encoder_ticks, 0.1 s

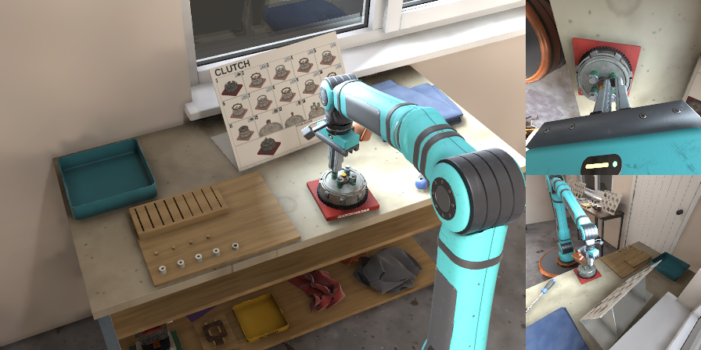R joints 26 3 106 0 70 70, 613 -266 104, 1 0 -100, 100 -10 1, 9. Camera -161 671 1103, 57 -50 -65, -68 -74 -2
2342,2083,3259,2053,2845,2839,9

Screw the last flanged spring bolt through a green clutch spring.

2342,2083,3260,2050,2843,3244,0
